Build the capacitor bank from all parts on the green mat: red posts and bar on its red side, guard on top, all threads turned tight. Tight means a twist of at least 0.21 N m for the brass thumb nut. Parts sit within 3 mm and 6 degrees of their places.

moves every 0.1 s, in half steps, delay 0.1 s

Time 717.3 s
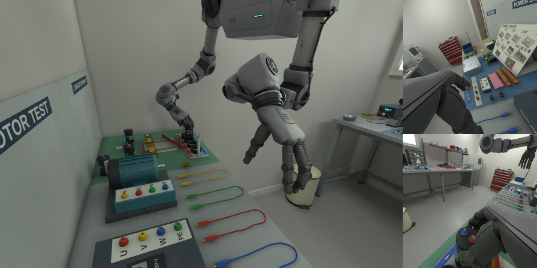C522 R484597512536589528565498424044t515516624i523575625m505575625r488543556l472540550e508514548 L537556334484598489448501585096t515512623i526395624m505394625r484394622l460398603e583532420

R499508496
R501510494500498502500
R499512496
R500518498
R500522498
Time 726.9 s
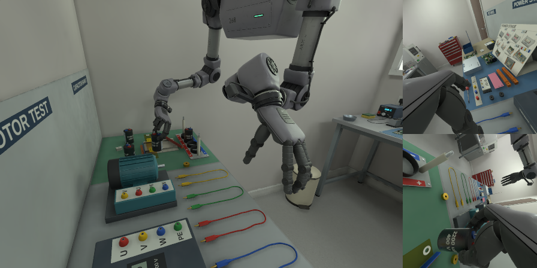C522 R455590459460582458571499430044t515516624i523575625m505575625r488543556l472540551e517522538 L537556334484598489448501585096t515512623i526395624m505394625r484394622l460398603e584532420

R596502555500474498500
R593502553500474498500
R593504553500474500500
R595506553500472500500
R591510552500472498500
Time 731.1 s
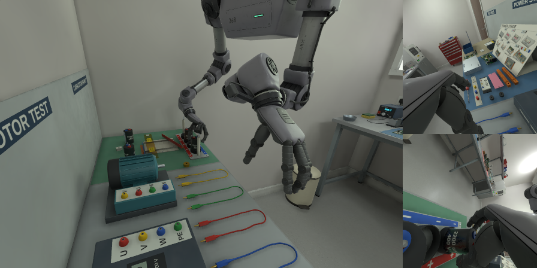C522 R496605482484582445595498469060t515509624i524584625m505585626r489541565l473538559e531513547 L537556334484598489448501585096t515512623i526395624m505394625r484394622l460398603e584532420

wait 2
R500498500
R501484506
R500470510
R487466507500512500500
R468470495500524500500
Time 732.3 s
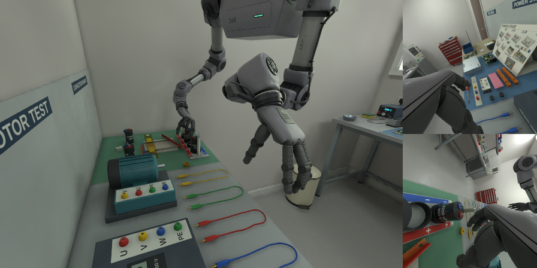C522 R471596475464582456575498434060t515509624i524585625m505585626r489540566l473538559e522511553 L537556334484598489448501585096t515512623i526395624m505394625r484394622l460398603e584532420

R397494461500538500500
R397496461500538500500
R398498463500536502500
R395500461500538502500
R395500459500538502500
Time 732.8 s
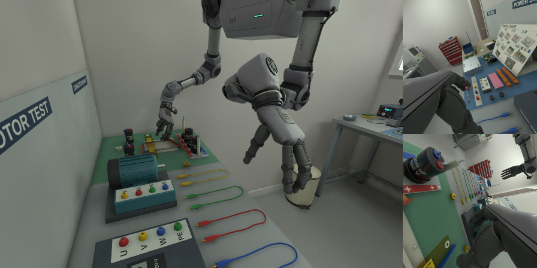C522 R445595466452582469551498414060t515509624i524585625m505585626r489540566l473538559e514520541 L537556334484598489448501585096t515512623i526395624m505394625r484394622l460398603e584532420

R401502460500538500500
R406504463502538500500
R417506467502536502500
R435506475502532502500
R460508484500526502500
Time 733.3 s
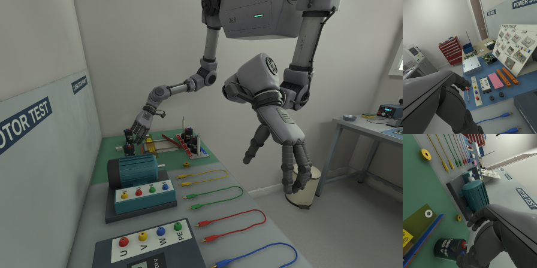C522 R422596458445582487521498402060t515509624i524585625m505585626r489540566l473538559e508528523 L537556334484598489448501585096t515512623i526395624m505394625r484394622l460398603e584532420

R482506492500516502500
R495504497
hold
R500500500500502500500
hold
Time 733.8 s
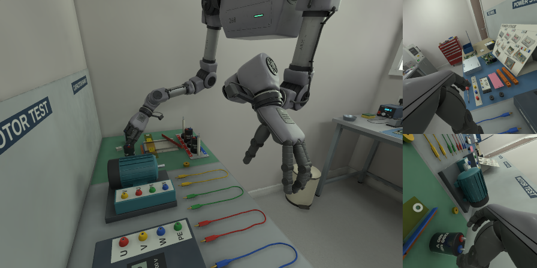C522 R419597457443582491513498401060t515509624i524585625m505585626r489540566l473538559e508529519 L537556334484598489448501585096t515512623i526395624m505394625r484394622l460398603e583532420

hold
R496512501500498500500t500498500i500502500m500502500
R492526500502496500500t500496500i500504500m500504500
R487534499
R487536499
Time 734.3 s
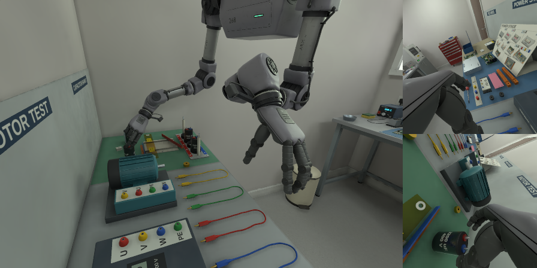C522 R417602457444582491514499401066t515506624i524588625m505588626r489540566l473538559e506529517 L537556334484598489448501585096t515512623i526395624m505394625r484394622l460398603e583532420

R487532499
R489524498
R494514499
hold
R500500500
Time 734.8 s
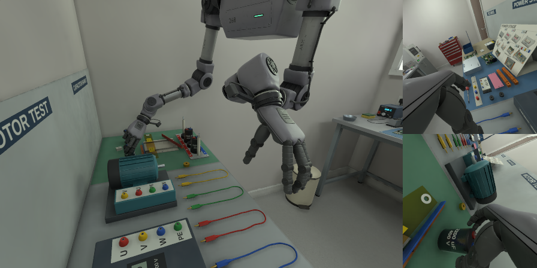C522 R415607456444582491514499401068t515506624i524588625m505588626r489540566l473538559e502530514 L537556334484598489448501585096t515512623i526395624m505394625r484394622l460398603e583532420

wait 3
Rt500504500i500497500m500497500
Rt500507500i499493500m500493500
Rt500510500i499490500m500490500
Rt500511500i499490500m500489500
Rt500511500i499490500m500489500
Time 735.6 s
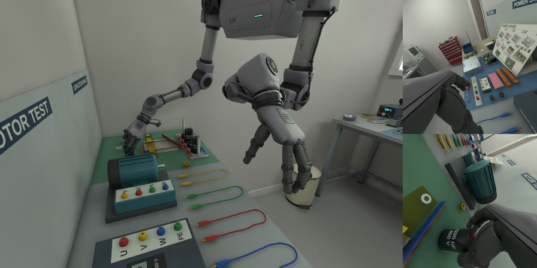C522 R415607456444582491514499401048t515515624i523578626m505578626r489540566l473538559e502530514 L537556334484598489448501585096t515512623i526395624m505394625r484394622l460398603e584532420

Rt500502500i500499500m500499500
Rt501514498i500495499m500495498r500500498l500500498
Rt502528493i499489497m500489495r500500497
Rt503532491i499485497m500485495l500500497
Rt503534490i499481496m500482494r500500497
R500492500m500481494r500500497l500500498
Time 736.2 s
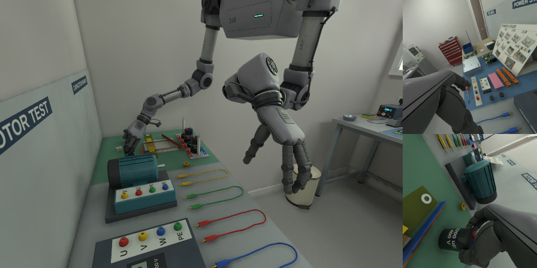C522 R415607456444582491514499401043t515518624i523577625m505577625r489541563l473538556e502530514 L537556334484598489448501585096t515512623i526395624m505394625r484394622l460398603e584532420

R500480500500502502500l500500498
R505470505500510502500r500501497l500500498
R513470512500522500500
R525474523500532500500t503533490m500483495r500501497l500501498
R533476532498536500500t503532491i499483497l500501498
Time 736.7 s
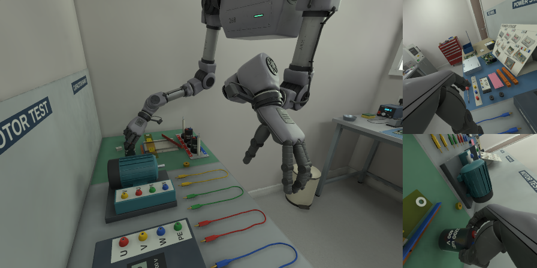C522 R417601458443582497503499400043t515518624i523576625m505576625r488542558l473538554e511530516 L537556334484598489448501585096t515512623i526395624m505394625r484394622l460398603e584532420

R539480541500538500500
R542482542500538502500t503531491r500501499l500501499
R544484544500538502500t503530492i499484497l500501499
R544490544500534500500m500484496
R540490543500532500500t503529492l500501499
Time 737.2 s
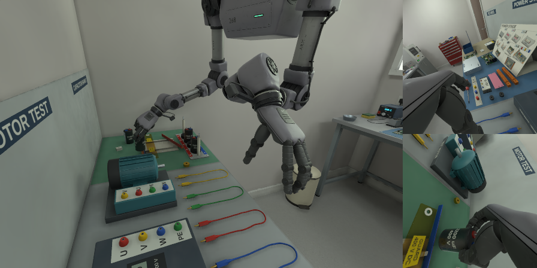C522 R428597470445582517470499405043t515518624i523576625m505576625r488543556l472540551e529528520 L537556334484598489448501585096t515512623i526395624m505394625r484394622l460398603e584532420

R540492543500530502500
R538494541500528502500
R535494539500528502500
R538494543500530500500t503528493i499485497m500485496
R543496546500532500500
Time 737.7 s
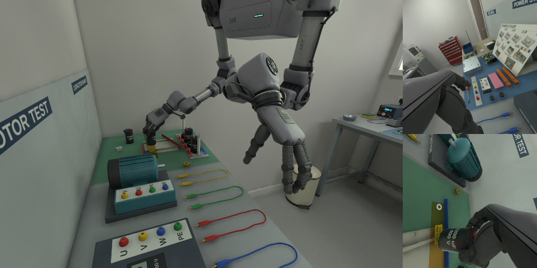C522 R439595482452582531445499417043t515518624i523576625m505576626r488543556l472540551e540524524 L537556334484598489448501585096t515512623i526395624m505394625r484394622l460398603e584532420

R546496551500536500500t502527493
R551496555500538502500
R551494555500538502500
R551496555500538500500
R549496555500538500500
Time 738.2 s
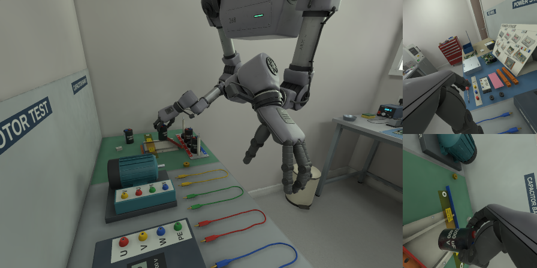C522 R452594497464582545421498439044t515518624i523576625m505576626r488543556l472540551e550518530 L537556334484598489448501585096t515512623i526395624m505394625r484394622l460398603e584532420

R549498557500538500500
R549500557500538500500
R549500555502538500500
R546500551502538500500
R543500548500538500500
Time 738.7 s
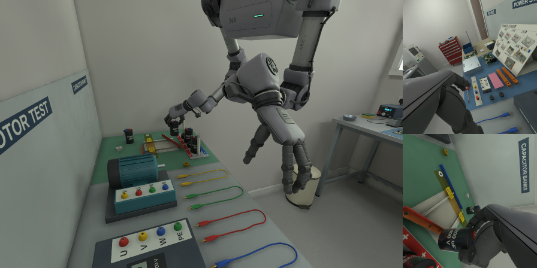C522 R466594512482582554404499471044t515517624i523576625m505576626r488543556l472540551e557513532 L537556334484598489448501585096t515512623i526395624m505394625r484394622l460398603e584532420

R539502547500538500500
R536504545502538500500
R533504538502536500500
R525504529500534500500
R516508517500526500500
